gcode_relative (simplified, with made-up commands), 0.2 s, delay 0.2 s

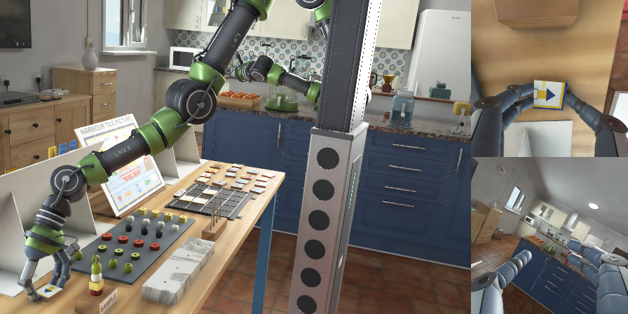R 386 -391 481, 43 -89 16, -78 -27 57, 54, tips 0 -36 145, 12 35 147, -12 35 147. L 337 689 16, 1 -1 -100, -3 100 -1, 45, tips 0 32 145, 12 -31 146, -12 -30 146. Base. Camera -377 1320 588, 40 -88 -26, -90 -43 9

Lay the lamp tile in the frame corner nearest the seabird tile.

T1 G91 G1 X0.3 Y0.3 Z0.0 A0.0 B0.0 C0.0 S54.5
T2 G91 G1 X0.2 Y-0.1 Z11.8 A0.0 B0.0 C0.0 S30.2
